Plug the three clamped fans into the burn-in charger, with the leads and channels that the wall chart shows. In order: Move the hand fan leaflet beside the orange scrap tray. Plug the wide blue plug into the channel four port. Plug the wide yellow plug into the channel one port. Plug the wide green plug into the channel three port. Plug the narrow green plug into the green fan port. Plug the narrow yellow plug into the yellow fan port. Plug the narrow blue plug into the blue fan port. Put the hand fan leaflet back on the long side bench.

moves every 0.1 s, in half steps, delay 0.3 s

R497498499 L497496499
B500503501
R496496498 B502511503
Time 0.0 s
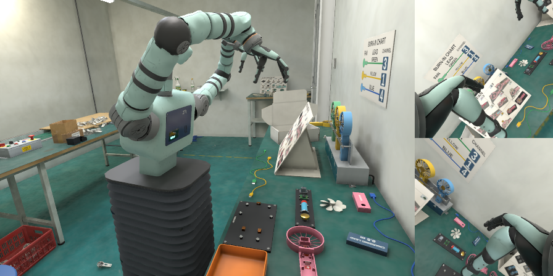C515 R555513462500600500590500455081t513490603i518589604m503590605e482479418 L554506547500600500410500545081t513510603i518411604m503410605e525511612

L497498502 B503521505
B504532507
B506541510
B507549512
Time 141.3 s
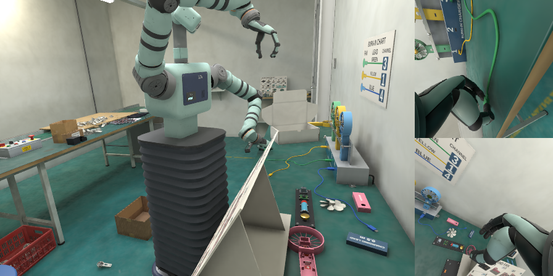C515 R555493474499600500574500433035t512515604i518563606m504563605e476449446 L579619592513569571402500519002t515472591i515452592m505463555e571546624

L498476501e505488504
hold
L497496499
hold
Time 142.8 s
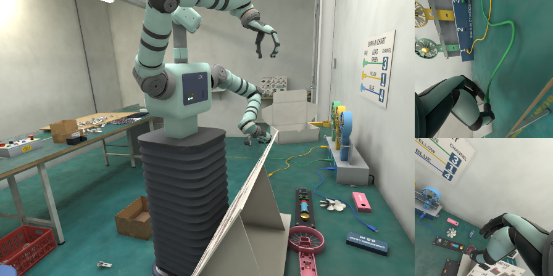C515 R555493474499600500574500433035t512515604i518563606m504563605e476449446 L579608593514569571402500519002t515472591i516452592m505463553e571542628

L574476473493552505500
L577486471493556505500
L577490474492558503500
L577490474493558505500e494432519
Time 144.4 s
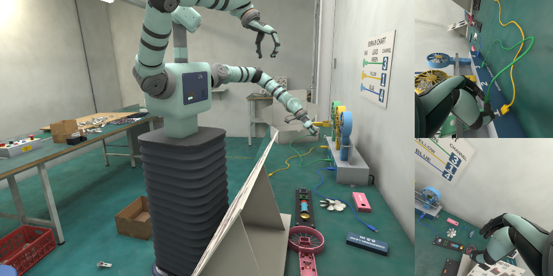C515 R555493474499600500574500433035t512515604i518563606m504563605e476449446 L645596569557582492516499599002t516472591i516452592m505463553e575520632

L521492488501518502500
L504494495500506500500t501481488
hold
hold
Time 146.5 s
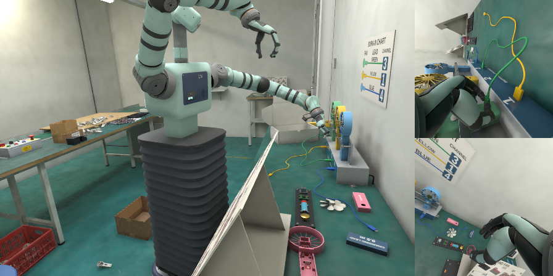C515 R555493474499600500574500433035t512515604i518563606m504563605e476449446 L655595563555580479540497592002t516472591i515452592m505463553e581529619

hold
L502496499
hold
hold
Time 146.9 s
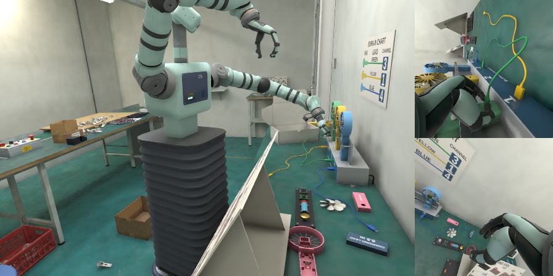C515 R555493474499600500574500433035t512515604i518563606m504563605e476449446 L656595563556580479540497592002t516472591i516452592m505463553e582529618

L502496499
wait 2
L504496499500506500500t500481487i504518486
L506496498500510500500
L507498495500496500500
L505498494500482500500
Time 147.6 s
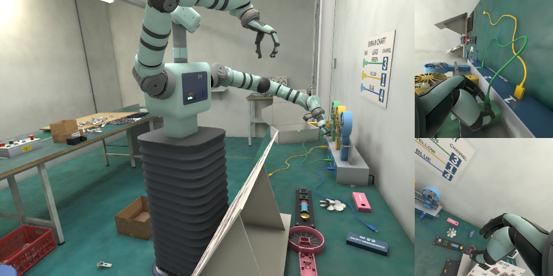C515 R555493474499600500574500433035t512515604i518563606m504563605e476449446 L656595563556580479540496592002t516472591i516452592m505463553e582529618

L505498497501490497500
L504496499501504497500
L504496499500506500500
hold
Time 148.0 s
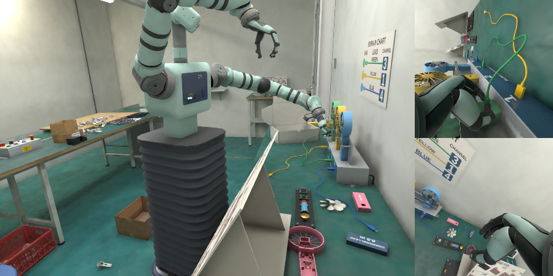C515 R555493474499600500574500433035t512515604i518563606m504563605e476449446 L657595563556581481536497593002t516473591i516452591m505463553e582529617

hold
hold
L508498497
L509498496500502500500
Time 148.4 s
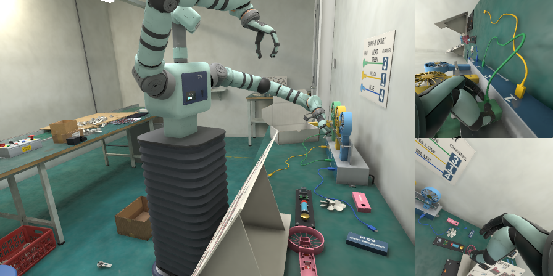C515 R555493474499600500574500433035t512515604i518563606m504563605e476449446 L657595563556580479539497592002t516473591i516452591m505463553e582530617

L511498498500508500500
L512500497502508499500
L513500494502494499500
L508500494500482500500t499481489
L508498497499490498500
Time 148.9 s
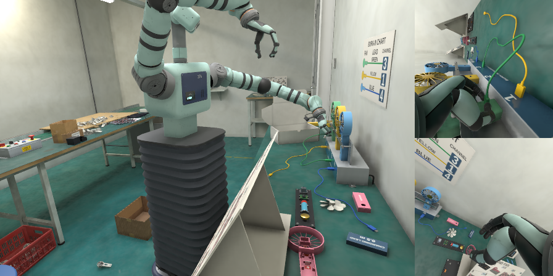C515 R554493474500600500574500433035t512515604i518563606m504563605e476449446 L657595563555581477542497591002t516473590i516452591m505463553e583530614

L508498497499506498500
hold
L508498497
Lt501480488i504518488
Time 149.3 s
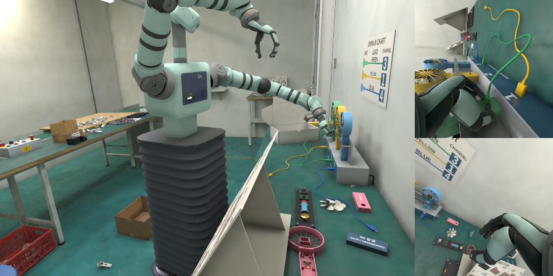C515 R554493474500600500574500433035t512515604i518563606m504563605e476449446 L658596562556580481537497593003t516473590i516452591m505463553e583530615

hold
L502498499
hold
hold
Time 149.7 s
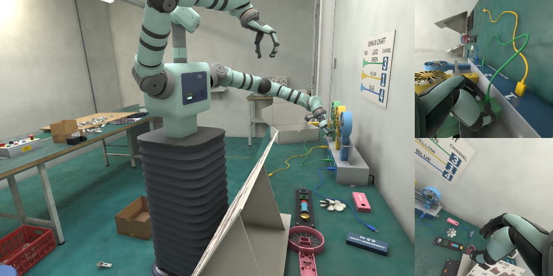C515 R554493474500600500574500433035t512515604i518563606m504563605e476449446 L658596562556580479539497592003t517473590i516452591m505463553e583531614

hold
L497496499
hold
hold
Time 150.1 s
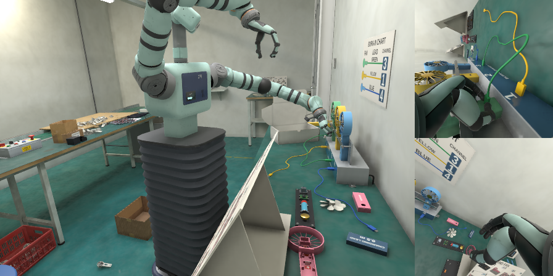C515 R555493474499600500574500433035t512515604i518563606m504563605e476449446 L658596562556580479539497592003t517473590i515452591m505463553e583530615

hold
L497496499
hold
hold
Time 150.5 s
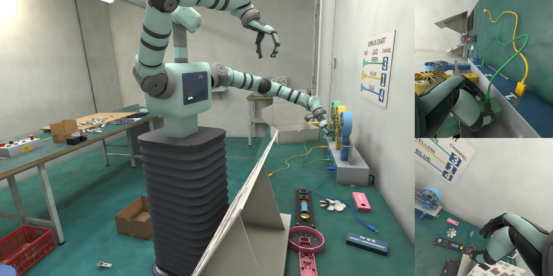C515 R555493474499600500574500433035t512515604i518563606m504563605e476449446 L658595562556580479539497592003t517473591i515452592m505463553e582530616

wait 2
Lt500488494i502511494
Lt500499500i500501500
Lt500501500i499499500
Lt500502500i498498500
L497496499t500503500i499498500
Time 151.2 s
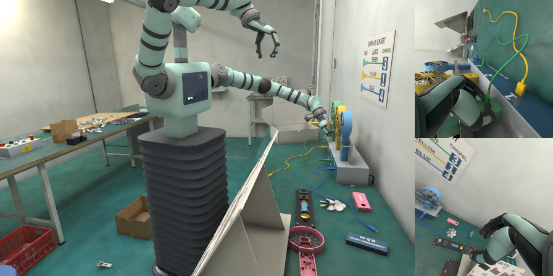C515 R555493474499600500574500433035t512515604i518563606m504563605e476449446 L658595562556580479539497592003t517473591i517452592m505463553e582530616

Lt500503500i500497500
Lt499507501i499492500m500501503
Lt498504500i499493499m500500505
Lt498502500m500500505
